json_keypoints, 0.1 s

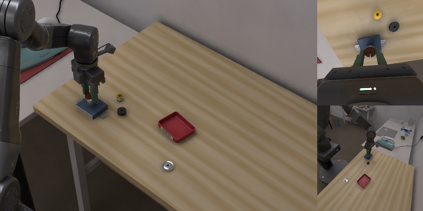R 572 108 69, -1 0 -100, -24 -97 0, 34. Camera -334 -731 1254, 59 38 -71, 55 -84 1
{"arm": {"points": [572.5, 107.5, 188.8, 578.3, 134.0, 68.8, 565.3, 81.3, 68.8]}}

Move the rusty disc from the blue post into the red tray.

{"arm": {"points": [572.6, 107.1, 201.8, 574.4, 117.0, 81.8, 569.6, 97.5, 81.8]}}
